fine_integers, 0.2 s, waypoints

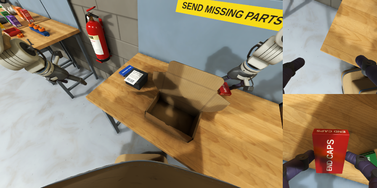R 451 -422 150, 21 -6 -98, 21 98 -2, 44, tips 0 -31 146, 0 30 146. L 458 331 178, 42 -6 -91, -13 -99 0, 83, tips 0 50 147, 0 -50 147. Base. Head 0 53. Camera 96 0 560, 60 0 -80, 0 -100 0
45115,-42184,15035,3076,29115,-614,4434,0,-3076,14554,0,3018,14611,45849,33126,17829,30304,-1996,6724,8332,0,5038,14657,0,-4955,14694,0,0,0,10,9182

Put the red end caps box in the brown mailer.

34113,-40195,24035,6019,30747,-1977,2979,0,-2077,14344,0,1463,14233,45905,33062,17834,30307,-1998,6730,8332,0,5022,14659,0,-4990,14693,18,-68,7,7,9181
